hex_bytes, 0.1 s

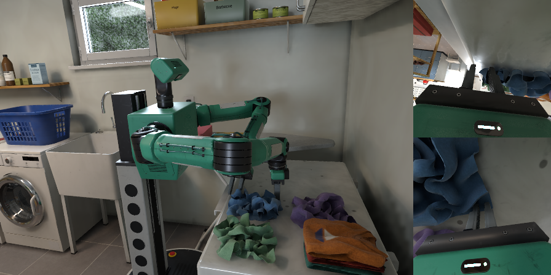R 248 538 1030, 1 100 0, 16 0 99, 11. L 82 534 1074, -32 67 -67, 90 0 -43, 27. Base. Camera 551, -2 26 97, 100 6 0

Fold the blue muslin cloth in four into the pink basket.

800800800800800800E6A800800800800800800C0C800800800
